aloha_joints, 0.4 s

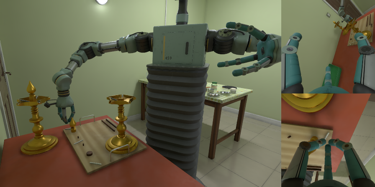R joints 64 78 -98 87 -113 66 -46, 366 -555 68, -1 0 -100, -78 -63 1, 7, tips 0 -15 146, 9 5 147, -9 4 147. L joints 45 84 -48 118 -27 50 147, 411 223 453, 25 -96 -10, -88 -18 -43, 142, tips 0 82 147, 71 -41 147, -71 -41 147. Torso joints 467. Base. Camera 974 185 459, -88 -40 -25, -41 91 1
[0.791, 1.459, -0.839, 2.064, -0.471, 0.871, 2.571, 1.00, 0.000, 0.082, 0.147, 0.071, -0.041, 0.147, -0.071, -0.041, 0.147, 1.114, 1.360, -1.707, 1.518, -1.967, 1.158, -0.806, 0.05, 0.000, -0.015, 0.146, 0.009, 0.005, 0.147, -0.009, 0.004, 0.147, 0.467, 0.000, 0.000, 0.000]

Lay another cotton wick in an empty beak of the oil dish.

[0.791, 1.458, -0.839, 2.064, -0.471, 0.871, 2.572, 1.00, 0.000, 0.082, 0.147, 0.071, -0.041, 0.147, -0.071, -0.041, 0.147, 1.072, 1.330, -1.711, 1.478, -1.947, 1.103, -0.795, 0.15, 0.000, -0.020, 0.146, 0.018, 0.010, 0.147, -0.018, 0.010, 0.147, 0.467, 0.000, 0.000, 0.000]
